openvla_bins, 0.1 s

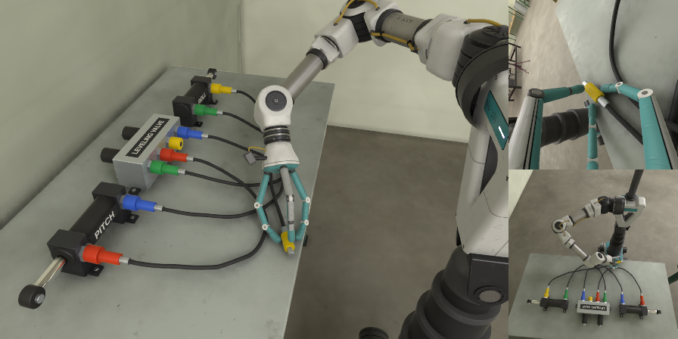R 74 143 840, 11 98 -15, -10 16 98, 36, tips 0 -25 199, 21 10 199, -22 11 199. Base. Camera 644, 0 -79 -61

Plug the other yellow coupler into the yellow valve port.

128 128 128 126 129 129 59 128 128 128 129 129 128 128 128 128 128 128 128
